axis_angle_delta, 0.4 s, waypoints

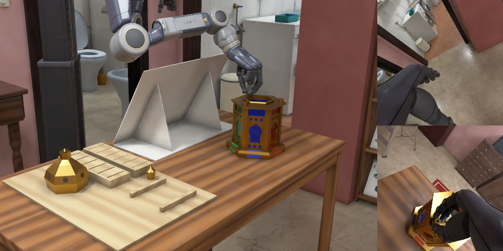R 512 -196 177, 0 1 -100, 88 -48 -1, 7, tips 15 36 124, 24 58 125, 6 57 125, -10 43 56, -22 42 51. L 243 549 355, 0 0 -100, -50 -86 0, 96, tips 15 12 123, 21 -106 124, 4 -106 125, -13 -107 122, -28 -104 102. Base. Camera 283 -1621 553, 3 94 -33, 100 -3 1

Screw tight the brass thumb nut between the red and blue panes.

right position: 0.1 0.1 0.0; rotation: -0.03 0.00 -1.00 29.2; gripper: 0.0; thumb: 0.2 1.1 -0.3; index: -0.1 -0.4 -0.1; middle: 0.1 -0.6 -0.3; ring: 0.0 0.0 0.0; little: 0.0 0.0 0.0
left position: 0.0 -0.1 0.0; rotation: 0.66 0.20 -0.72 0.8
base: 0.0 0.0 0.0
